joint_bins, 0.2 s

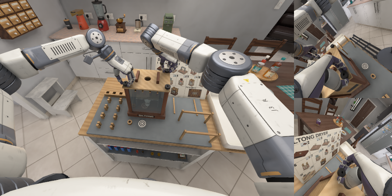R joints 93 -4 -93 44 62 -110 119, 676 -51 310, 0 0 -100, 24 -97 0, 22, tips 15 27 125, 24 65 125, 6 64 125, -10 42 56, -22 42 51. L joints 94 48 -92 90 124 -70 -60, 539 165 311, 0 0 -100, 10 99 0, 23, tips 14 -27 125, 24 -64 125, 7 -65 126, -10 -43 56, -22 -42 51. Torso joints 866. Base. Head 6 50. Camera 127 9 693, 64 7 -76, 11 -99 0

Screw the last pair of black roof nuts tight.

131 151 125 174 122 151 98 84 128 124 128 128 132 128 128 132 128 128 128 129 128 128 128 135 143 119 155 100 163 197 85 129 132 128 128 123 128 128 124 128 128 128 130 128 128 128 128 128 128 128 128 128
